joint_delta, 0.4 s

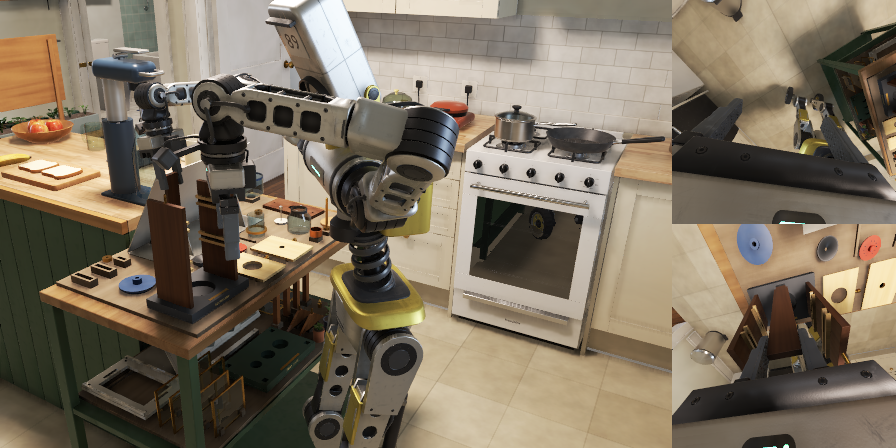R joints 120 59 -109 99 -64 96 84, 409 -281 316, -13 12 -98, -71 -71 0, 39. L joints -3 125 27 110 131 -96 32, 329 325 425, 0 0 -100, 0 -100 0, 110. Torso joints 479. Base. Camera 398 1198 804, -24 -89 -38, -97 26 1

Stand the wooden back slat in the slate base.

R495503499504495493500461 B500500500
